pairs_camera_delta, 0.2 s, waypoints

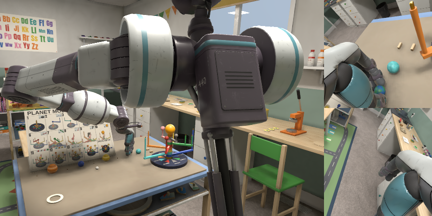R 272 -121 1587, -4 98 20, -29 -20 93, 119, tips 21 -14 152, 30 130 154, 6 130 155. L -189 240 1293, -4 98 19, -5 19 -98, 16, tips 22 -37 153, 33 -73 155, 9 -73 154. Camera 536, 3 -98 -20

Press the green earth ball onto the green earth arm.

R: position x=+0 y=+0 z=+0 thumb thumb_x=+0 thumb_y=+0 thumb_z=+0 index index_x=+0 index_y=+0 index_z=+0 middle middle_x=+0 middle_y=+0 middle_z=+0 | L: position x=+12 y=-32 z=-5 grip=-15 thumb thumb_x=+0 thumb_y=-4 thumb_z=-1 index index_x=+0 index_y=+2 index_z=-1 middle middle_x=+0 middle_y=+2 middle_z=-1
